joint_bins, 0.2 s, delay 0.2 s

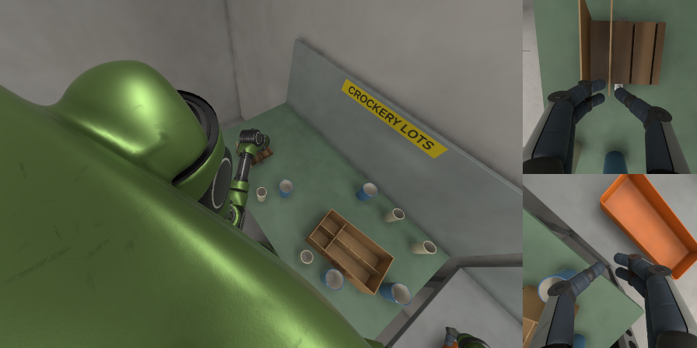R joints 55 -4 118 34 -99 90, 348 -526 182, 8 -31 -95, -79 -60 13, 13, tips 0 -16 146, 12 14 146, -12 15 146. L joints 35 -2 106 20 -68 123, 459 476 127, 3 29 -96, 97 -25 -4, 12, tips 0 15 146, 12 -14 146, -12 -14 146. Torso joints 793. Base. Camera 78 47 921, 33 34 -88, 72 -70 0

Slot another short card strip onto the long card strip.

128 128 128 128 128 128 26 128 128 128 128 128 128 128 128 128 128 128 128 126 129 130 25 128 128 128 128 128 128 128 128 128 128 128 128 128
